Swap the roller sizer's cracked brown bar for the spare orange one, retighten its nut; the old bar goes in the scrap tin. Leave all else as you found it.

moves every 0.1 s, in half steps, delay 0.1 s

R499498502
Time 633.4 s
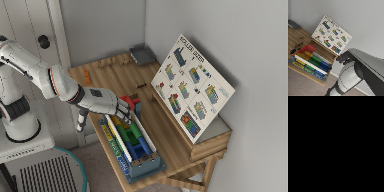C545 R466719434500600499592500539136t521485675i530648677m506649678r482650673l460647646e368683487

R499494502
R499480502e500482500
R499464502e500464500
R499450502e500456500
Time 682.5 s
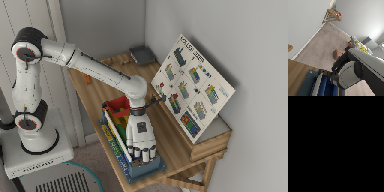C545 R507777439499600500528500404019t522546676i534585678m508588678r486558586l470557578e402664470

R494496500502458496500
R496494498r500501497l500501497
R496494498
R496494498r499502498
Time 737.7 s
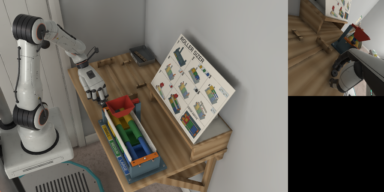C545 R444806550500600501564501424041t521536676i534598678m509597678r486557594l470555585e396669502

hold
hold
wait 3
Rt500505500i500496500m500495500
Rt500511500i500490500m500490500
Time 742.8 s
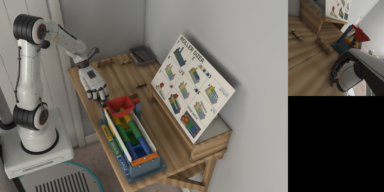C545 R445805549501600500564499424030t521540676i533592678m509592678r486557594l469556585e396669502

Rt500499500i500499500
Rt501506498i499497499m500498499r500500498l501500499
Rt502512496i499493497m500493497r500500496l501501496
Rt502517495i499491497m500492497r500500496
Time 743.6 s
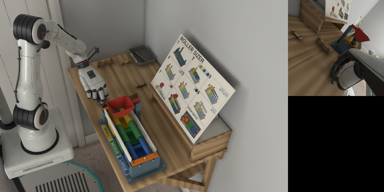C545 R445805549501600500564499423020t521545676i534587678m509587677r486557588l470557579e396669502

R501482498r500501496l500500497
R499478497r499501496l500501497
R501482498
R501490498r499501497l500501497
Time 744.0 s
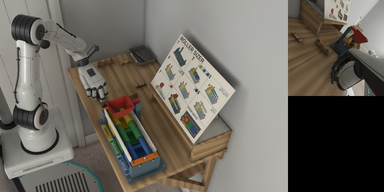C545 R445802549500600500564499423020t521546676i534587678m508586677r486558583l470558575e396668499

hold
Ri498490497r500502498
hold
R499488497
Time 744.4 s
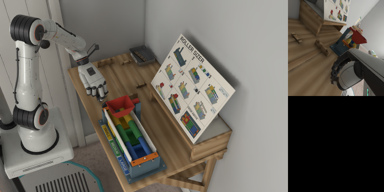C545 R445800549501600500564499424020t521546676i534587678m508586677r486559580l469559572e395667499

R502470496
R503450493
R508434486
R513420475
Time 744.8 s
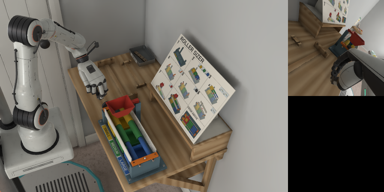C545 R445795549501600500564499424020t521545676i534587678m508586677r486560579l469559572e394666494

R520412463
R527412451500502500500
R531418441
R536424435
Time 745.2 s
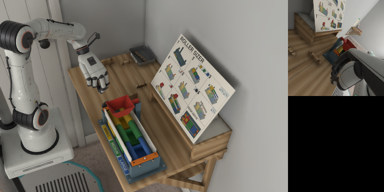C545 R449776542500600501564500423020t521545676i534587678m508586677r486560579l469559572e390663479

R539432427
R541438422498502499500
R545444419
R546448415498502499500
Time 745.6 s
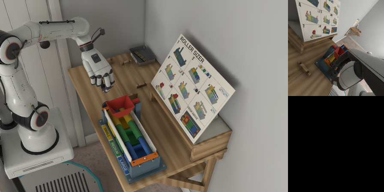C545 R458761527500600501564501423020t521545676i534587678m508586677r486560579l469559572e383663465

R547454413
R548460412
R549466410496502498500
R551470409
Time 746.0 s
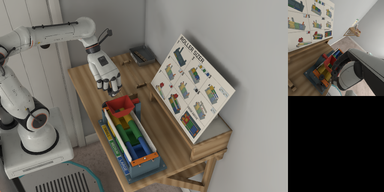C545 R468751509499600502563502423020t521545676i534587678m508586677r486560579l469559572e374664457

R551474409
R552480407
R553486405499502497500
R553492405
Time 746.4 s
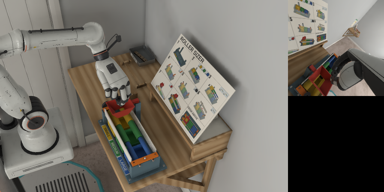C545 R478746489499600501563502422020t521545676i534587678m508586677r486560579l469559572e367665459

R553496405
R553504405496502498500
R552512407
R551522409497502497500
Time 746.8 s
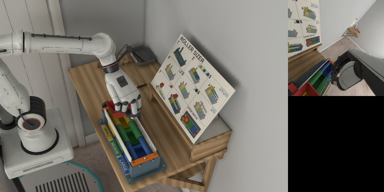C545 R490745469498600502562502422020t521545676i534587678m508586677r486560579l469559572e367665466

R549532410
R546546415497502497500
R542560425
R533570438497502497500
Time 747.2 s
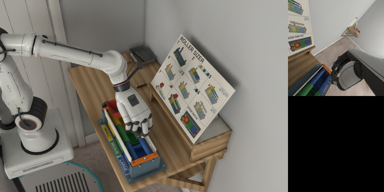C545 R500751450498600502562502421020t521545676i534587678m508586677r486560579l469559572e376663470

R523572455
R513566473
R508556486
R503544493
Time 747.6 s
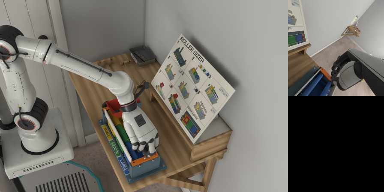C545 R506766440499600501561502421020t521545676i534587678m508586677r486560579l469559572e387662470

R501530498
R498518499
hold
hold
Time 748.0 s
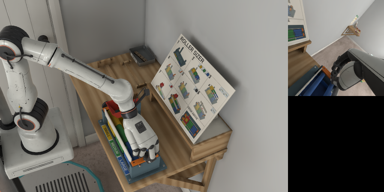C545 R506773439499600500561501421020t521545676i534587678m508586677r486560579l469559572e391663470

hold
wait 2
R499500502
hold
hold
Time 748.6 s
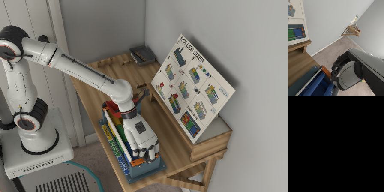C545 R506774439500600500561500421020t521545676i534587678m508586677r486560579l469559572e391663470

hold
R499500502
R499504502i497489497m501493498r499502500
R499508502
R500508500
R498508499
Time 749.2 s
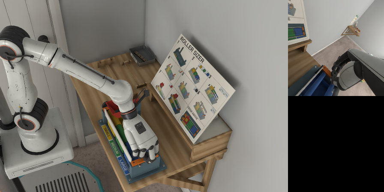C545 R506775439500600500561500421020t521545676i533587678m509586678r485561580l469559572e391663470

R498508499
R498508499t501511497i499492497m500496498r500500499
R500506500
R500506500
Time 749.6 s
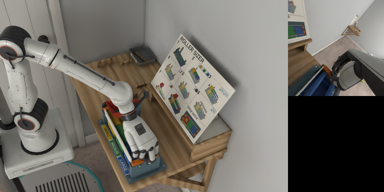C545 R506777439500600500561501421020t521545676i533587678m510586678r485561579l469559572e392663470

R499508502i499493498
R499506502t502512497m499495498
R500498500t503515496i498491498m499494498
hold
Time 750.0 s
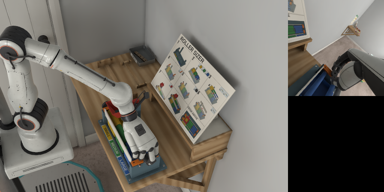C545 R506778439500600500561500421020t521545676i534586678m509586677r485561579l469559572e393663470

hold
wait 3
R497500501500508500500
R497498501500520500500
R499500502500550500500t503516496i499491497
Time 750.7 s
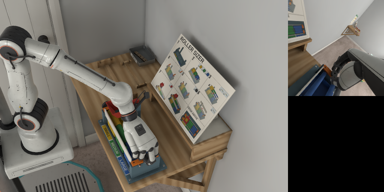C545 R506777439500600500559500419020t521545676i533586678m509586677r485561579l469559572e393663470

R500500500500582500500t502517495i499490496m500493497
R502500501499600502500
R502500501498606504500i498490497
R502500501499608502500
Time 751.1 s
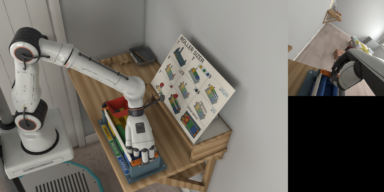C545 R507777439501600500510500401020t521545676i534586678m509586677r485561579l469559572e406665471

R502500501501610503500
R502500501501608503500
R503500499501608503500
R501500498502608501500
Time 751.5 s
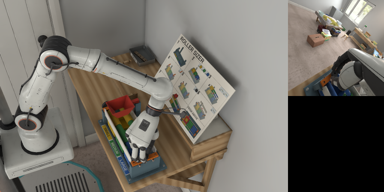C545 R507778439501600499435500424020t520545676i533587678m509587677r485561579l469559572e429673470

R501500498502608501500
R500500500502610501500
R500500500503608499500
R500500500503610499500
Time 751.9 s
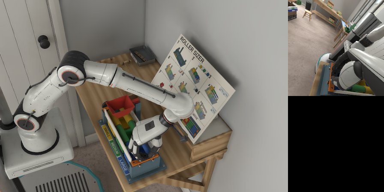C545 R507778439500600498400500495020t521545676i533587678m509587677r485561579l469559572e443683462

R500498500503606499500
R500498500503572497500
R500496500503528497500
R500494500
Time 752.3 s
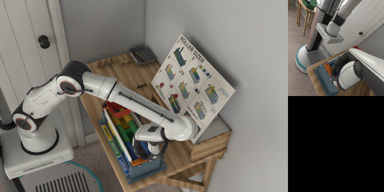C545 R507778438499600499421500562020t521545676i533587678m509587677r485561579l469559572e443685453

R500492500
hold
hold
R499494502499502497500t502510498i499493498m500496499
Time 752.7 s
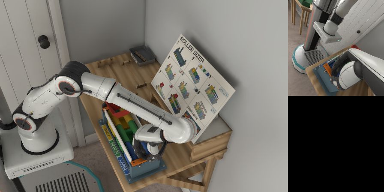C545 R507778438499600500423499564020t521545676i533587678m509587677r485561579l469559572e442685452

R499496502499496497500t500502500i500499500m500499500
R499496502501458498500t500499500i500501500m500501500
R499498502501418498500t500499500i500501500m500501500
R499500502498396499500t500498499i500501499m500502499
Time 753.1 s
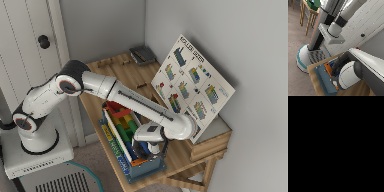C545 R507777439500600501412500548023t522544676i534590679m509588678r485561579l469559572e443685454

R498500499497388501500t500497500i499501500m500503500
R498498499497386501500t500494500i499507500m500507500r500498503l501498503
R497496501497388501500t500496501m500507501r500499505l500498505
R497496501497388501500t500497500i501504499m500504500r501496507l501496506
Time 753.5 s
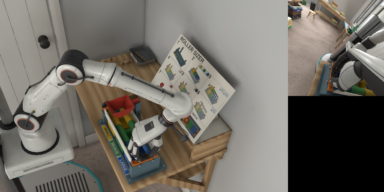C545 R507778439501600501405501469033t522540676i533594679m509593678r486560581l469558574e441681463

R497496501497386501500t500499500r500498508l501498507
R497496501498386499500t500499500r500500505l501500505
R496494500498388499500r500501505l500501504
R496496500498390499500i500499500r500500503l501500503
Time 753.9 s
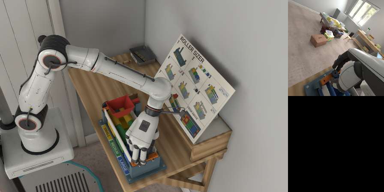C545 R507778439500600501458501409037t521538676i534596678m509596678r486558590l469556581e425671470

R496496500498392499500t500501500m500499500r500499504l501500503
R496498500498394499500t500506500i500494500m500493500
R496498500498400499500t500511500i500489500m500489500
R496498500499422497500t500501500i499500500m499500500
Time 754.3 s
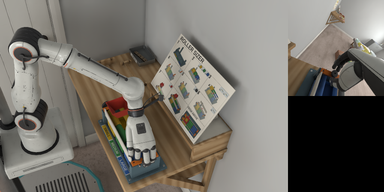C545 R507778439499600501535501406029t521541676i534592678m509591678r486557594l470556585e403664470

R497496501499458497500t500505499i499499500m499499499r500500498l500500498
R499498502498504499500t501511496i499497498m500496497r500500496l500500496
R500500500500554500500t501518495i499491498m500490497r500500496l501500496
R503498499498586499500r500500496l501501496
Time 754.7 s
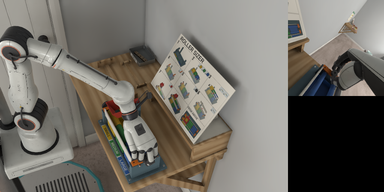C545 R506778439500600500550501413021t521547675i533589677m509589677r486557591l470556582e394663470

R503498499497600501500r500500496l501501496
R503498499499606502500t503516496r500500496
R503498499499608502500i499494498r500501496l500501497
R501498498498608504500r500501496l500501497
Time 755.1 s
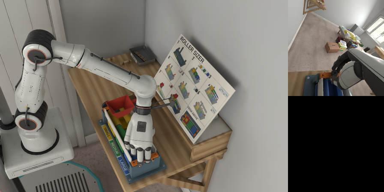C545 R507778439501600501477501403020t521547676i533588677m509588677r486557586l470557578e413667471

R501498498500610504500
R501498498501610503500i499493498m500492497r499501496l500501497
R499498497500610500500
R499498497500610500500
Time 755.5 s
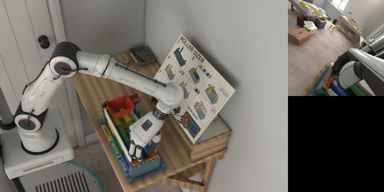C545 R507778439501600499413500451019t521547676i534588677m509588677r486558581l469558574e434677468

R499498497502610501500r500502499l500501499
R499498497502608501500
R497498497502606501500
R496498498503600499500t502511497i499494499m500494498r500501499
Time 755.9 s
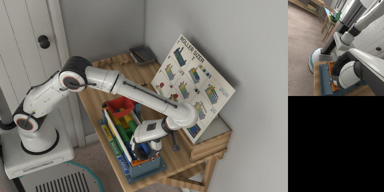C545 R507778439500600498405500530019t522547676i534588678m509588677r486560580l469560573e444685459

R496496498503566499500t501504499i500498499m500498499r500500499
R496496500503522499500t500499500i500501500m500501500r500499500
R497496501503464497500t500499500i500502500m500501500
R497496501501418498500t500499500i500502500m500502500
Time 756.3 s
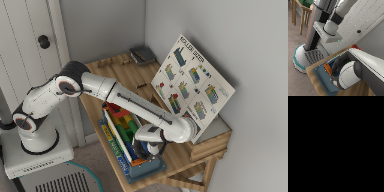C545 R507778438499600500421500561022t521545676i534589678m509589677r486560580l469560572e442685453

R499496502500396500500t500499500i500503500m500502500
R498498504500388500500t500495500i500505500m500506500r500500502l500499502
R497498503498388499500t500493500m500505500r500499503l501497504
R497498501497388501500r500498508l501497508
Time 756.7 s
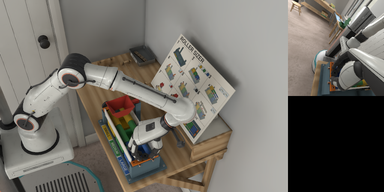C545 R507778439501600501401501489030t522542676i534593678m509593677r486559581l469559574e443683461

R497496501497388501500i499501500r500499506l500499505
R497496501497388501500r500499504l500500503
R496496500498390499500r500500503l501500502
R497496501498392499500l501500502
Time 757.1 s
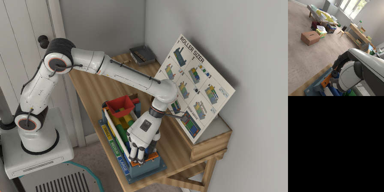C545 R507778439500600501441501419036t521537676i533595678m509595677r486557588l469557580e430674469

R497496503498392499500r500500503l500500502
R496498500499392497500t500501500m500499500r499500504l501499504
R496498500501398498500t500506500i500494500m500494500l501499503
R496498500501402498500t500511500i500489500m500489500
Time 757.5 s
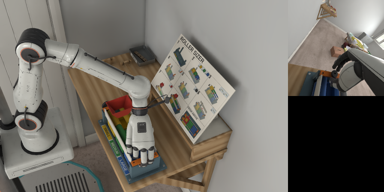C545 R507778439499600501518501402035t522538676i533595678m509594677r486557593l470556584e408665471

R497498501499424497500t500502500i500499500m500499500
R496498500499458497500t500507498i500498499m500498499r500500497l500500498
R497500501499506497500t501513496i499495498m500496498r500500496l501500496
R500500500501556498500t501517495i499491498m499492497r500500496
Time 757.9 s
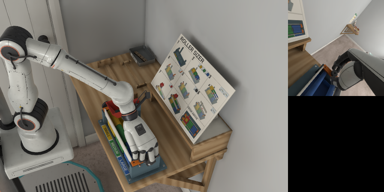C545 R506778439499600500558501419023t522545676i534590678m509589677r486557592l470556583e394663470

R503500499500588500500r500500496l501501496
R503498499497600501500r500501496l501501496
R503498499497604501500t502515496r500501496
R503500499499608502500r500501496l500501497
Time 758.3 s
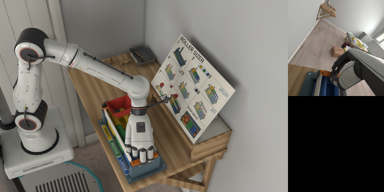C545 R506778439501600500497500400020t521546675i534588678m508587676r486557587l470557578e407665471

R503498499501610503500r500501496l500501497
R501498498501612503500
R501500498501610503500t503516495i498491497m500493498r500501497l500501497
R501500498502612501500
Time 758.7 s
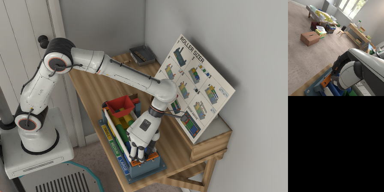C545 R507778439501600500425500434020t521547676i534589678m508587677r486558582l470558575e430674470

R499498497502612501500t503516496r499502498l500501498
R499498497502610501500
R499498497502610501500
R499498497502610501500r500502499
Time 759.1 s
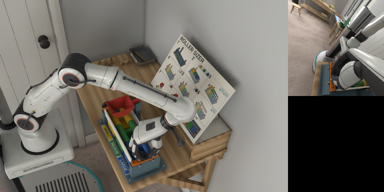C545 R507778439500600499401500510019t522547676i533589678m508586677r486560580l469559573e443683461

R496498498503598499500
R496498498503562499500
hold
R497498501
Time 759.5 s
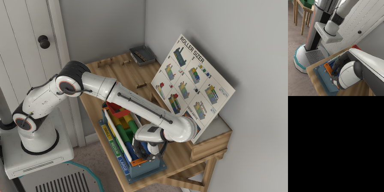C545 R507778438499600499422500563019t521547676i533589678m508586677r486561579l469559572e443685453

R497498501501500498500t502513496i499492498m500496498
Rt501510497i499493498m500497499
hold
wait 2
R497498501
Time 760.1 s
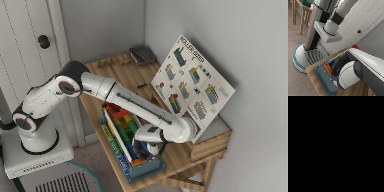C545 R507778438500600500423500563020t521546676i534589678m508587677r486561579l469559572e442685453

R497498503
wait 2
R497498501500502500500t501509498i499495499
R497496501500498500500t500503500i500498500m500499500
R497496501500462500500t500499500i500501500m500501500
R497496501501418498500t500499500i500501500m500501500
R498498504500396500500t500498500i500502500m500502500
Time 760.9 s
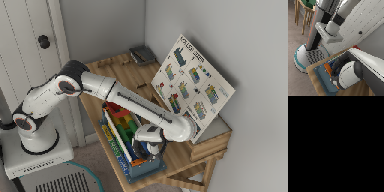C545 R507778438500600500416500555022t522545677i534589678m508587677r486561579l469559572e443685454

R497498501497390501500t500498500i500503500m500503500
R497498501497390501500t500495500i500505500m500506500r500499502l500499502
R497496503497390501500t500495500m500506500r500500505
R497498503497390501500r500499506l501497507
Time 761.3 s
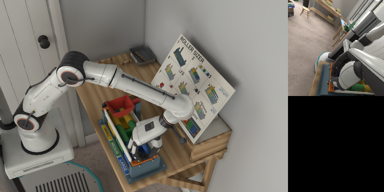C545 R507778439501600501402501478029t522542677i534593678m508591677r486561580l469559573e440681464

R497498501500388500500t500498500m501502500r500499504l501499504
R497496501500388500500r500496506l502497505
R497496501498390499500r500497505l501498504
R497496503499392497500r500498505l501498504
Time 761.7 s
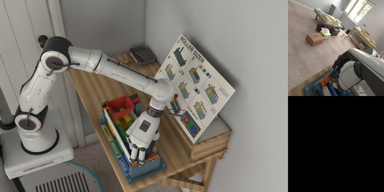C545 R507778439499600501450501413036t521538677i534595678m509596678r486559587l469556579e425671470

R497496501499394497500t500502500i500498500m500499500r500500504l500501504
R496498500499398497500t500507500i500492500m500493500r500500503
R496500500501404498500t500507500
R497498501502424496500t500505499i500498499m500498499r500500499l501500500
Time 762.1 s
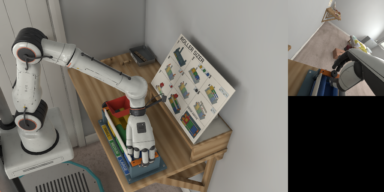C545 R506778439499600500526500404031t522540677i534592678m509593678r486557593l470555584e403664470

R497498501500458496500t501510497i499496498m499497498r500500496l501501497
R497498501499506497500t501516495i499493497m499494497l501500496
R500498500501554498500i499492498r500500496
R503498499500588500500m500494498r500500496l501501496
